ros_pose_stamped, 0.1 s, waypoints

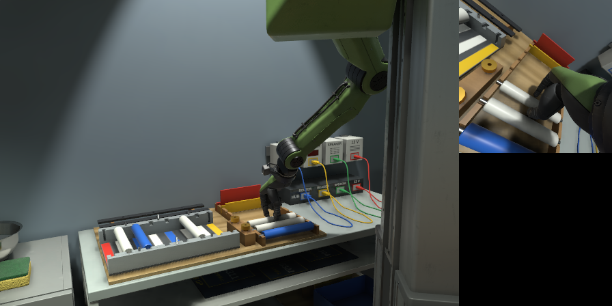R 176 -481 40, -7 10 -99, 58 -80 -12, 17, tips 15 24 125, 15 69 125, 7 44 74, -10 40 66. Base. Camera 66 615 437, 21 -96 -18, -98 -20 -3
pose: {position: {x: 0.1758, y: -0.4808, z: 0.0398}, orientation: {x: -0.949, y: -0.309, z: 0.019, w: 0.057}}
gripper: {position: 0.0172}
thumb: {thumb_x: 0.0148, thumb_y: 0.0242, thumb_z: 0.1247}
index: {index_x: 0.0152, index_y: 0.0693, index_z: 0.1253}
middle: {middle_x: 0.0067, middle_y: 0.0436, middle_z: 0.0740}
ring: {ring_x: -0.0101, ring_y: 0.0403, ring_z: 0.0661}
base: {forward: 0.0000, left: 0.0000, turn_left: 0.000}

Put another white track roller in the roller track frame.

pose: {position: {x: 0.1752, y: -0.4802, z: 0.0376}, orientation: {x: -0.948, y: -0.313, z: 0.019, w: 0.057}}
gripper: {position: 0.0095}
thumb: {thumb_x: 0.0148, thumb_y: 0.0278, thumb_z: 0.1248}
index: {index_x: 0.0153, index_y: 0.0612, index_z: 0.1253}
middle: {middle_x: 0.0066, middle_y: 0.0439, middle_z: 0.0739}
ring: {ring_x: -0.0101, ring_y: 0.0403, ring_z: 0.0662}
base: {forward: -0.0003, left: 0.0000, turn_left: 0.000}
